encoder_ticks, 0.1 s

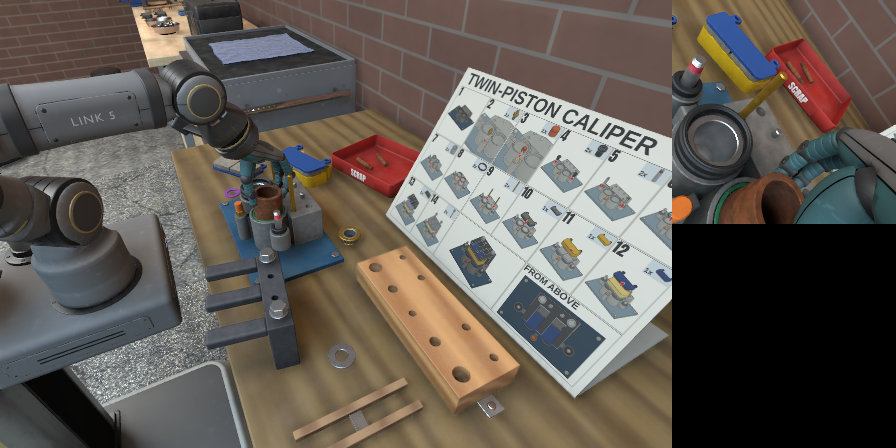R joints -58 -50 -61 126 -38 55 -8, 370 -89 108, -10 -3 -99, 94 33 -10, 40, tips 13 14 105, 21 66 105, 5 67 105. Torso joints 454. Base. Camera 252 -620 457, 33 72 -62, 90 -44 -3
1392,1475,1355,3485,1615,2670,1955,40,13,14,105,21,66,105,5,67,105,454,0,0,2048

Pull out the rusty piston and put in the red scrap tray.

1355,1519,1352,3432,1639,2731,1959,25,18,56,86,18,40,97,5,45,97,454,0,0,2048
